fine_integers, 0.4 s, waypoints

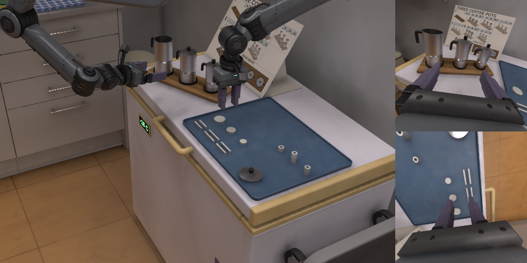R 83 -286 148, -1 0 -100, -69 73 0, 36. L 264 22 120, 85 -48 -23, -49 -87 0, 94. Base. Camera -1231 -519 951, 80 20 -57, 26 -97 3
8324,-28629,14786,11616,-29125,-2,3557,26397,2153,12026,21662,-5641,17208,9400,0,0,0

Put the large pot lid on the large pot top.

-4124,-37552,11917,11643,-29193,-76,3557,26358,2149,12018,21667,-5635,17218,9400,-1,-2,0
